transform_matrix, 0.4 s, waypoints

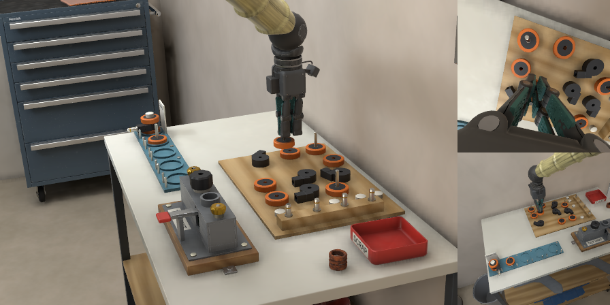R 923 -79 96, 0 0 -100, -3 -100 0, 7. Camera 311 -1546 686, 28 88 -38, 95 -32 -6
matrix: 0.999 -0.033 0.000 0.923 -0.033 -0.999 0.002 -0.079 0.000 -0.002 -1.000 0.096; gripper: 0.007

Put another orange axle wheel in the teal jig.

matrix: 0.999 -0.033 -0.005 0.812 -0.033 -0.999 0.003 0.019 -0.005 -0.002 -1.000 0.098; gripper: 0.000
